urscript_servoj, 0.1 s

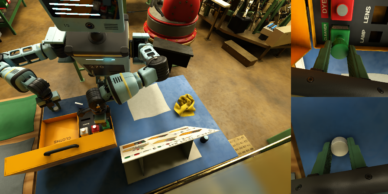R joints 109 72 -87 136 -97 88 -145, 361 -296 16, 1 0 -100, -49 87 -1, 29. L joints 140 15 -108 90 110 -79 164, 513 39 111, 0 1 -100, -100 -8 0, 29. Torso joints 379. Base. Camera 880 196 812, -60 8 -80, 6 100 6
servoj([1.9034, 1.2537, -1.5129, 2.3767, -1.6937, 1.5347, -2.5319]) # right
rq_move(188) # right
servoj([2.4384, 0.2652, -1.8764, 1.5655, 1.9235, -1.3868, 2.8647]) # left
rq_move(188) # left
set_torso([0.379])
set_base([0.000, 0.000, 0.0000])

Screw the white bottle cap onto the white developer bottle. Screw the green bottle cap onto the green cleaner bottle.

servoj([1.9030, 1.2539, -1.5134, 2.3765, -1.6948, 1.5341, -2.5321]) # right
rq_move(254) # right
servoj([2.4259, 0.2632, -1.8878, 1.5729, 1.9024, -1.3690, 2.8826]) # left
rq_move(254) # left
set_base([0.000, 0.000, 0.0003])
